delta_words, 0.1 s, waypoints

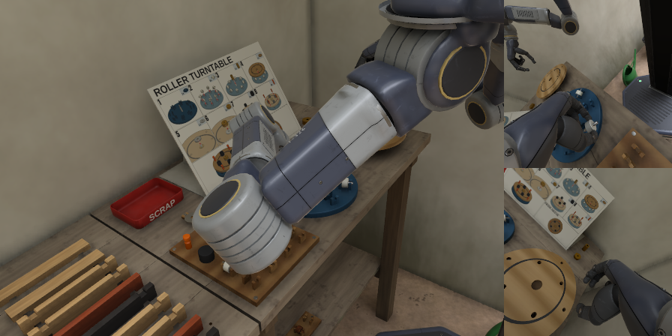R 311 461 1156, 0 100 0, -87 0 50, 40, tips 15 20 124, 24 74 125, 6 74 125, -10 40 66, -21 39 60. L 71 546 738, 0 100 -1, -81 -1 -59, 10, tips 15 -28 125, 16 -63 126, 6 -44 68, -10 -41 60, -21 -40 55. Base. Camera 1413, -5 53 85, 100 9 0

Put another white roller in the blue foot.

R right 0 tipaway 0 open 1t499499500i501500500m500500500r500501500l500500500 L right 50 up 1 away 36 cw 7 close 10t501495499i501505499m500500501r500500500l501500501 B500500500
